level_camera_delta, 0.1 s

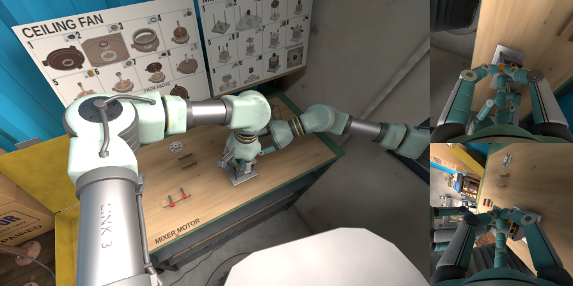R 104 548 378, -87 50 -6, 50 87 2, 0, tips 0 -9 147, 7 2 146, -6 2 146. L 74 545 304, 0 100 0, -97 0 23, 12, tips 0 14 147, 13 -7 147, -12 -7 147. Base. Camera 683, -1 82 58, 100 1 0

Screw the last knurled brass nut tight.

R500501500500500500500t500503498i495500499m504500498 L500509500500500500499t500501500i500500500m500500500 B500500500
